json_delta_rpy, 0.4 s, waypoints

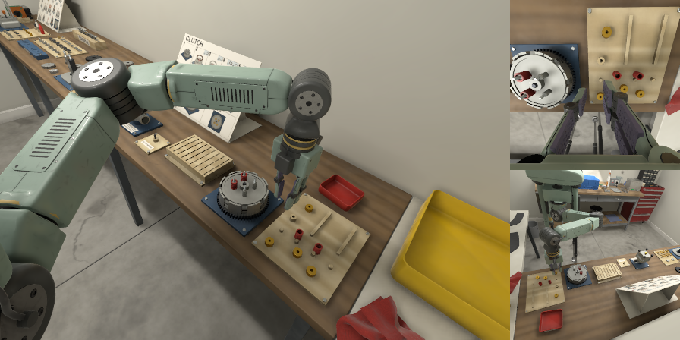R 712 -13 129, 0 0 -100, 13 -99 0, 27. Base. Camera 378 -246 547, 52 54 -66, 76 -64 8

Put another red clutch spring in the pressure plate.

{"arm": {"position": {"x": 16.2, "y": -54.1, "z": -55.1}, "rotation": {"roll": -0.2, "pitch": -0.2, "yaw": 0.0}}}
